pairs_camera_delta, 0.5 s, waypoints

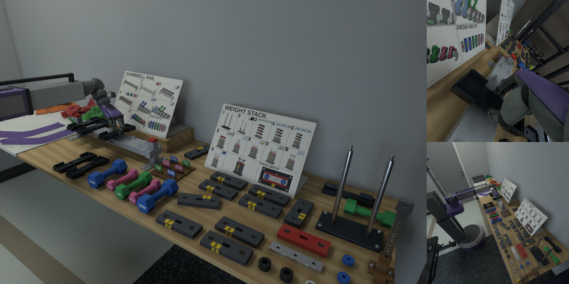R -466 -57 1362, -2 92 39, 84 24 -50, 28, tips 15 24 122, 24 68 123, 7 68 123, -8 29 64, -17 31 57. Base. Camera 630, 2 -91 -41

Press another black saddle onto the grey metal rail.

position x=-2 y=+14 z=+7 rotation rx=-0.1 ry=+0.5 rz=+0.2 grip=-15 thumb thumb_x=+2 thumb_y=+24 thumb_z=-8 index index_x=-2 index_y=-12 index_z=-3 middle middle_x=-1 middle_y=-13 middle_z=-4 ring ring_x=+0 ring_y=+0 ring_z=-1 little little_x=+1 little_y=+0 little_z=+1 | base forward=+0 left=+0 turn_left=+0.0
